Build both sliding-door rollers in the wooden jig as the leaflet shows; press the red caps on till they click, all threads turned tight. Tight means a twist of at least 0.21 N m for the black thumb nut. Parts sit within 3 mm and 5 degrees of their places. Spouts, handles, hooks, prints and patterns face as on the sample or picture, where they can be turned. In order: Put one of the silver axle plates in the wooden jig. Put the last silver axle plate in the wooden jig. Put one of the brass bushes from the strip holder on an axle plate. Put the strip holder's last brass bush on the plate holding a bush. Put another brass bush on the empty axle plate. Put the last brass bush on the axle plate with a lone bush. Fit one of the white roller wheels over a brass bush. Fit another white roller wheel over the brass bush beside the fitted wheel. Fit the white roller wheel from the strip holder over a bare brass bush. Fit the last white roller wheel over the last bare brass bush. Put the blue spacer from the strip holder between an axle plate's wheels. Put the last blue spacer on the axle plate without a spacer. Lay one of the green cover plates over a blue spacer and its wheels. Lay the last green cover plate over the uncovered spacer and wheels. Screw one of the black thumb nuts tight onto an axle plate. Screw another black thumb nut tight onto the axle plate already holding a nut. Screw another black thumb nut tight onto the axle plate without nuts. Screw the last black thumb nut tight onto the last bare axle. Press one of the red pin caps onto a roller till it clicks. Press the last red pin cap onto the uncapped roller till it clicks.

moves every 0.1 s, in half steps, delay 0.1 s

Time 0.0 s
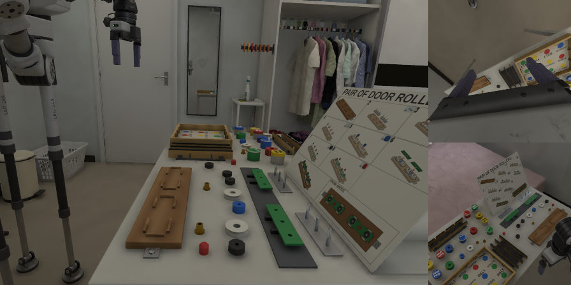C515 R425493479501600500525500597110e381461404

hold
B503501500
B512503500
B525506501
B538509501
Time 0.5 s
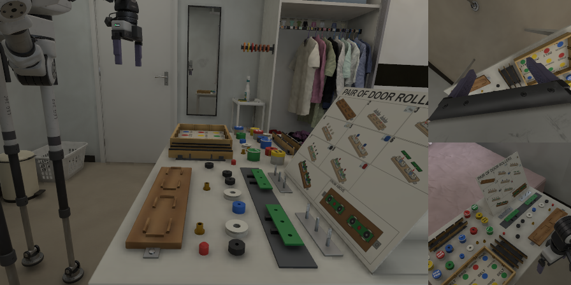C515 R428493479501600500525500597110e382461404

B548512501
B556514501
B562516501
B565516502
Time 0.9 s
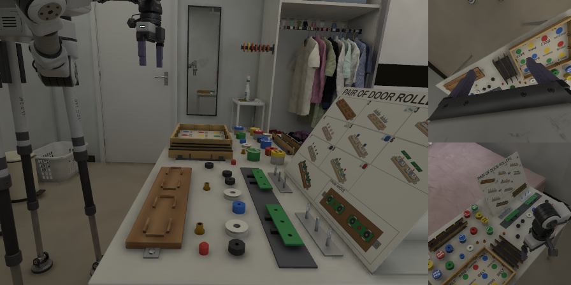C515 R449493479501600500525500597110e402461404

B565516502
B562515502
B556514501
B549512501
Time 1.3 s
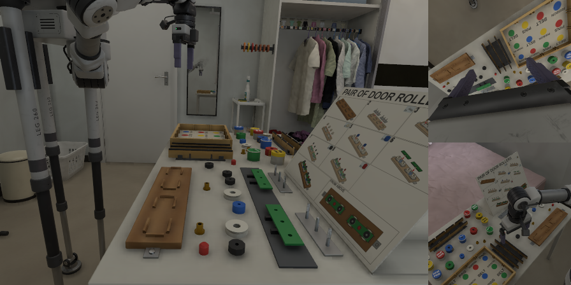C515 R477493480501600500524500597110e430461404

B539510501
B528507500
B515504500
hold
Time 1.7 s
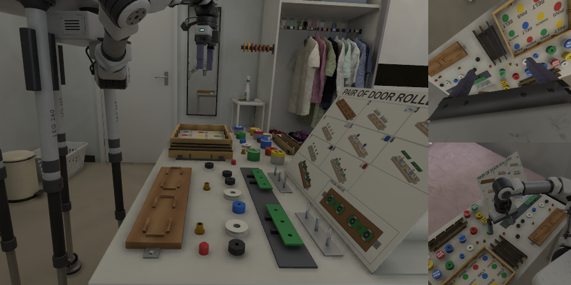C515 R493493480500600500524500597110e448461404

hold
hold
hold
hold
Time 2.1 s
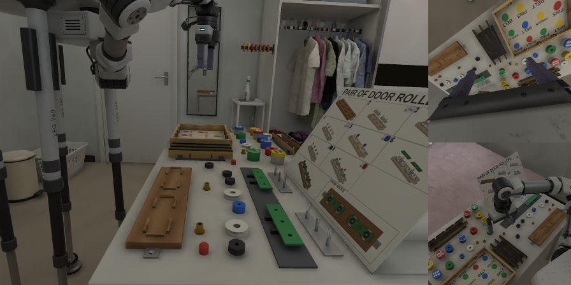C515 R492493480501600500524500597110e449461405

hold
hold
R507500493500508500460
R515500482500518500460
R530502462500526500460
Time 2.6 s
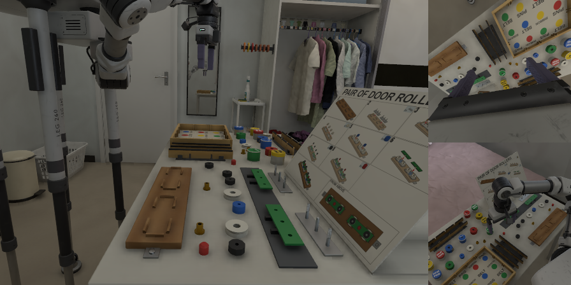C515 R493493480501600500526500597110e448461404

R542502446500530500500
R558506430500532500500
R568508420500532500460
R572514413500532500460e491508492
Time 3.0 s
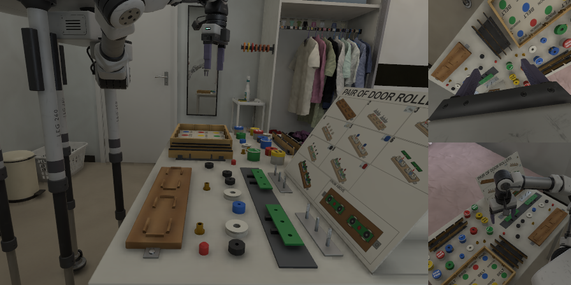C515 R501494470500600500545499589082e445462402

R573518412499532499460
R572522413499532499463
R570528415499532499500
R569534416499530499500
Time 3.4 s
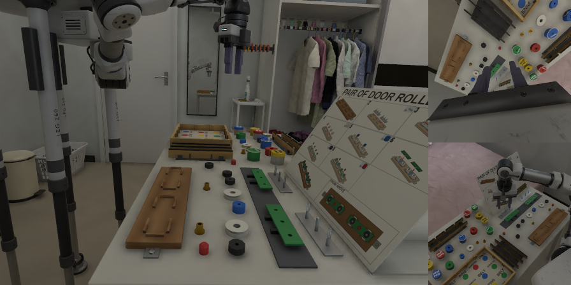C515 R515496454500600500562499578042e445464401

R568540418499530499500
R566550422499532499500
R565558426499532499500
R559568432499532499500
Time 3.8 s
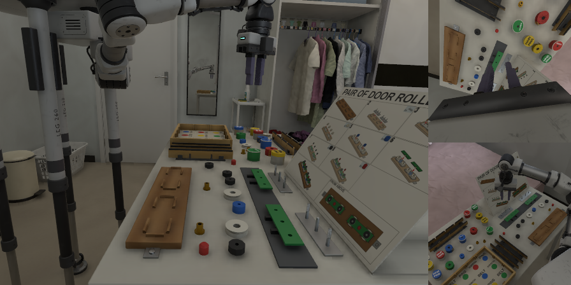C515 R530505435500600500580499560026e449469401

R555576436500532500500
R548586443500532500500
R542594452499530499500
R534602463499530499500
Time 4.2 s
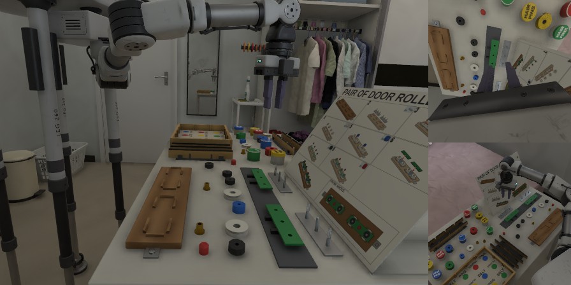C515 R542521421500600501592500540026e454477401

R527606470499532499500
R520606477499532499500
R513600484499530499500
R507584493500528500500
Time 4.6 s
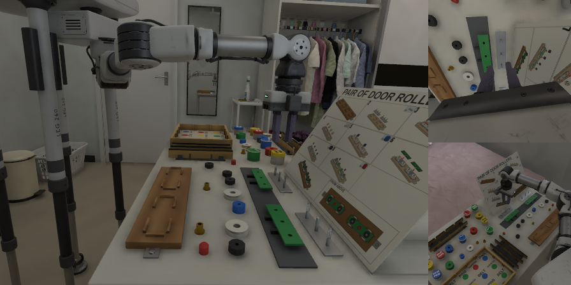C515 R548542414500600500598500519026e458487400

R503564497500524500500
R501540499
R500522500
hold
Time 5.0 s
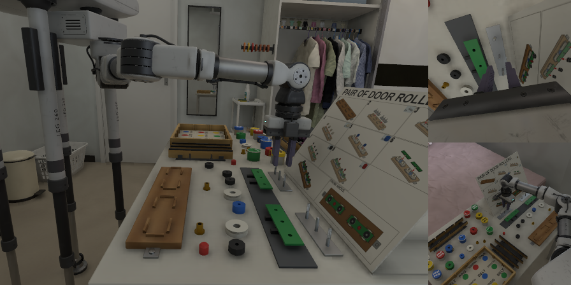C515 R549556413500600500600500503026e459494400

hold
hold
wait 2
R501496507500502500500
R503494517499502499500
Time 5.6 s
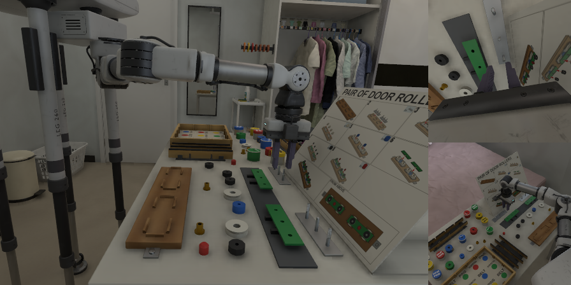C515 R549557413500600500600500503026e459494400

R507494535
R510496549
R512500554
R509506545
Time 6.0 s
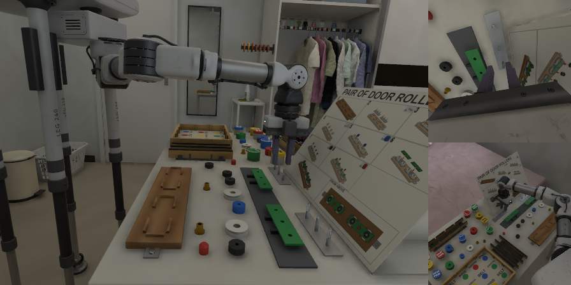C515 R550556420501600499600499502026e461493401

R506508528
R501508513
hold
hold
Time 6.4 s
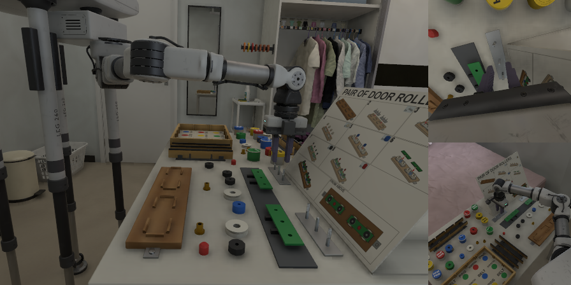C515 R551557426501600499600499502026e463493403

R500500500
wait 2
R500510500
R500522500
R500534500
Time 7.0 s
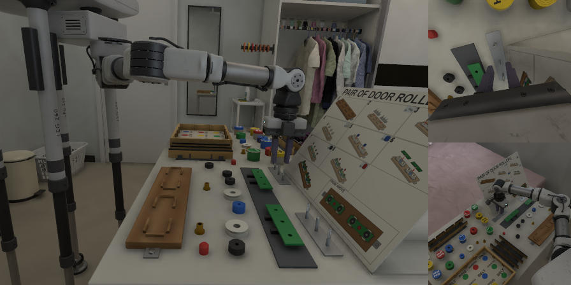C515 R551559426501600499600499502026e463494403

R500540500
R500532500
R501520501
hold
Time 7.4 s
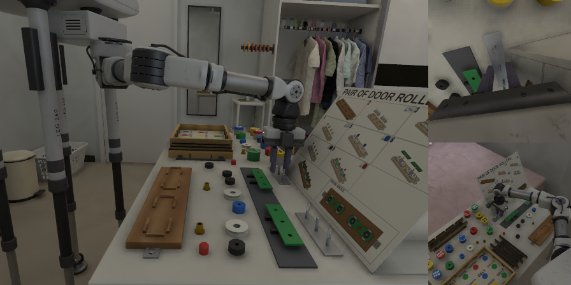C515 R551565426501600499600499502026e463497403

R500502500
hold
R500500500500500500474
R500500500
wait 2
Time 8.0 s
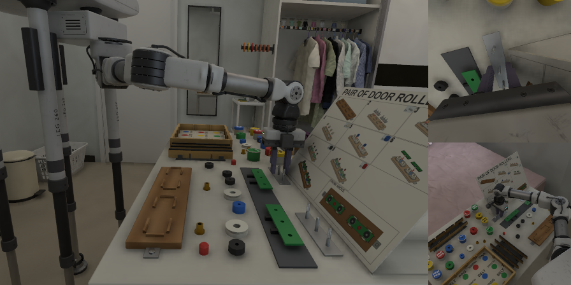C515 R551566426501600499600499502026e464498403

hold
hold
hold
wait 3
R497490500
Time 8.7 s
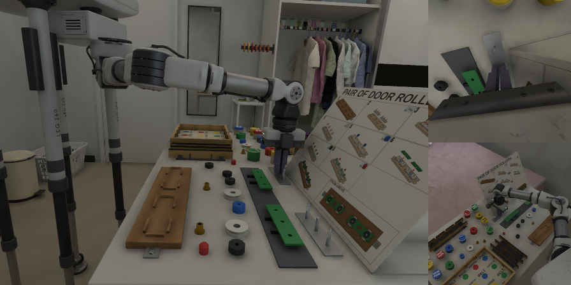C515 R551566426501600499600499502005e463498403

R493480499
R477468492499500501500
R456462487499498501500
R429464481
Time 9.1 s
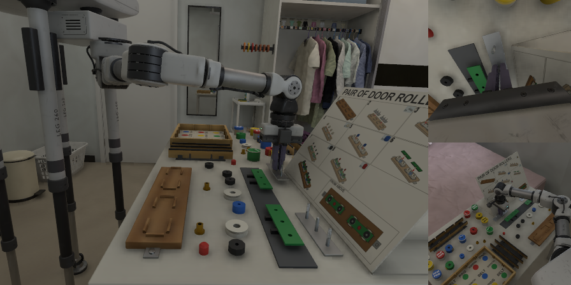C515 R549563426501600499600499502005e462496402

R409474475
R399486471501500501500
R398494472
R397496471
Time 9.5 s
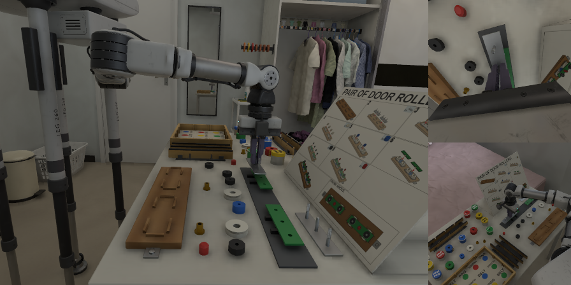C515 R530557420500600499600500503005e446491394

R397498471
R397500471
R395500472
R395500472
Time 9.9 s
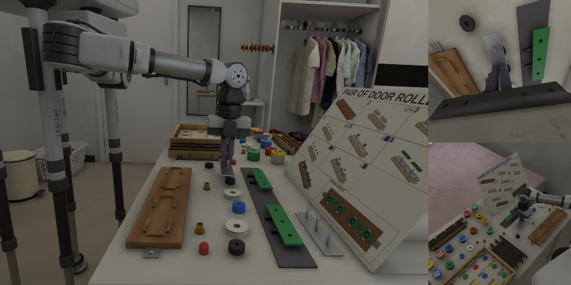C515 R508557414500600499600500503005e425489388

R397502471
R401504472
R409504475
R426504481
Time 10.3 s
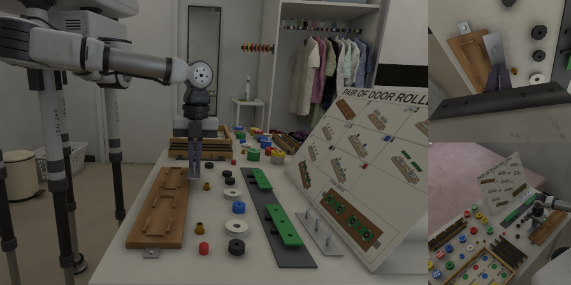C515 R487558408500600499600500503005e402488388

R445506485
R467508490
R484506496
R496502499
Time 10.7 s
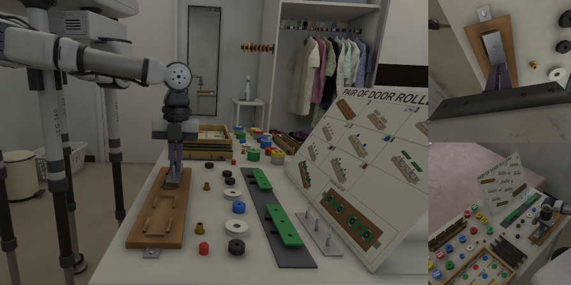C515 R478559405500600499600500503005e389488391

hold
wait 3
R499500501
R494504503501502499500
R494508503
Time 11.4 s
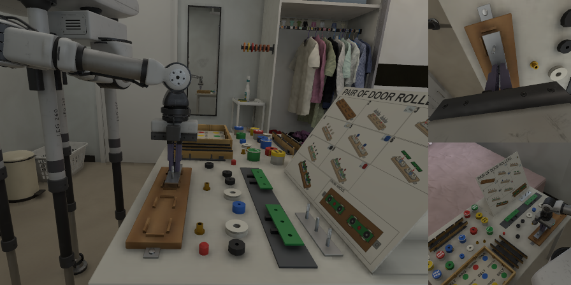C515 R477560405500600499600500503005e388488391

R496510501
R499510501
R500512500
R500510500
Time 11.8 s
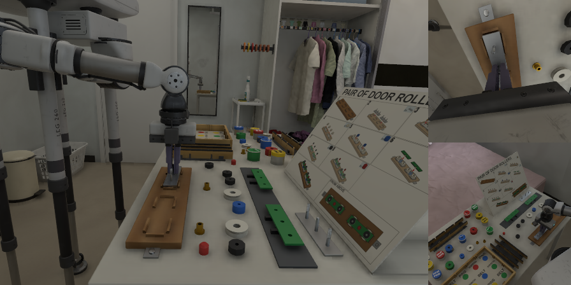C515 R476561405500600499600500502005e387489391

R500506500
hold
hold
R500502500500500500515
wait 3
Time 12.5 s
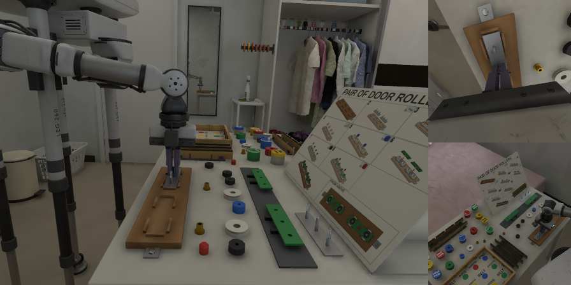C515 R476563405500600499600500502005e387490391

hold
hold
hold
hold
R500490500497500500500
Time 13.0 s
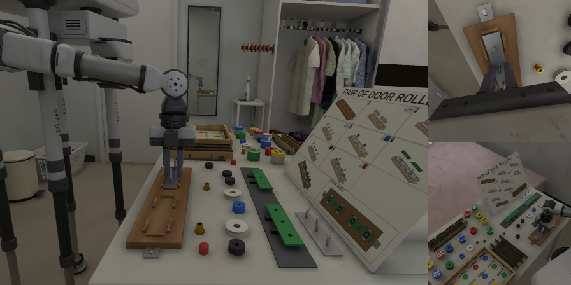C515 R476563405500600499600500502020e387490391

R500478500494500500500
R500462497493500501500
R504454493492500500500
R524458482492498500500
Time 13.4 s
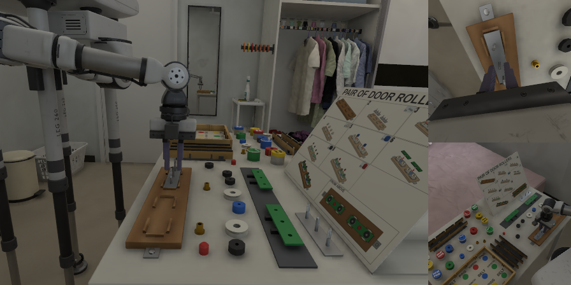C515 R476558405500600495600500502020e388487391

R544468470492498500506
R566480456492500500500
R580488444492500500500
R587494440490500499500e579506488
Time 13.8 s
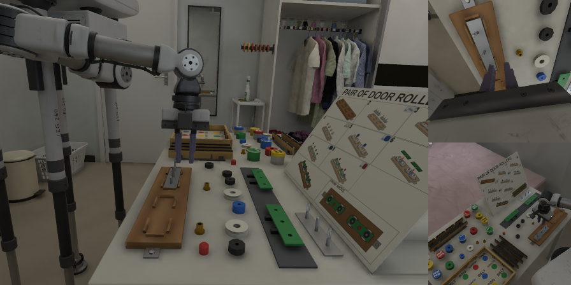C515 R487552398500599489600500503020e395483390

R589498439490498499500
R590500437490498499500
R590500437490500499500
R590502437490500499500
